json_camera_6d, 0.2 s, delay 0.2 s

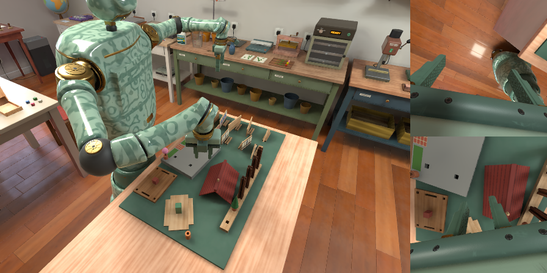R -7 65 801, 0 63 78, 100 5 -4, 36. L 86 -415 1305, 0 77 64, -26 62 -74, 110. Base. Camera 710, 1 -77 -64
{"right": {"position": [-0.007, 0.065, 0.801], "rotation": [0.058, -0.775, 0.630, 0.998, 0.047, -0.035], "gripper": 0.036}, "left": {"position": [0.086, -0.415, 1.305], "rotation": [0.966, 0.167, -0.197, -0.258, 0.619, -0.742], "gripper": 0.110}, "base": [0.000, 0.000, 0.000]}

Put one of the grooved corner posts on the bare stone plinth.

{"right": {"position": [0.075, 0.087, 0.750], "rotation": [0.313, -0.663, 0.680, 0.950, 0.208, -0.234], "gripper": 0.036}, "left": {"position": [0.086, -0.415, 1.305], "rotation": [0.966, 0.167, -0.196, -0.258, 0.618, -0.742], "gripper": 0.110}, "base": [0.000, 0.000, 0.000]}
